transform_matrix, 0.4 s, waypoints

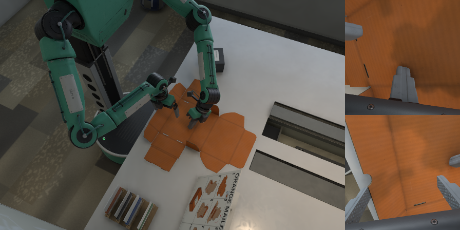R 447 -128 67, 18 0 -98, 98 1 18, 110. L 578 -122 15, -22 -43 -88, 42 77 -48, 0. Base. Camera 843 -704 1218, -27 43 -86, 87 49 -3
right matrix: -0.007 0.984 0.179 0.447 1.000 0.007 -0.001 -0.128 -0.003 0.179 -0.984 0.067; gripper: 0.110
left matrix: -0.882 0.417 -0.219 0.578 0.471 0.771 -0.428 -0.122 -0.010 -0.481 -0.877 0.015; gripper: 0.000
base: 0.000 0.000 0.000

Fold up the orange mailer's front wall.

right matrix: 0.001 0.970 0.241 0.460 1.000 -0.002 0.006 -0.128 0.006 0.241 -0.970 0.076
left matrix: -0.883 0.412 -0.225 0.573 0.470 0.779 -0.415 -0.121 0.004 -0.472 -0.882 -0.005
